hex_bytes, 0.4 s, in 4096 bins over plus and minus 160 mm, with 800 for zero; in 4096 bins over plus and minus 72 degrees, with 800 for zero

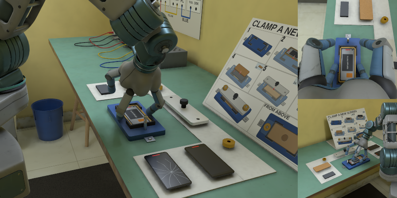R -43 330 785, -24 80 55, 88 42 -23, 100, tips 0 -59 158, 59 0 158, 0 60 158, -60 0 157. Base. Camera 387, 1 39 92, 100 -2 0

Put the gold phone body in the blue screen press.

8347D378D7F77FD7FA54C80080080080080080080080080080A80080E800800800
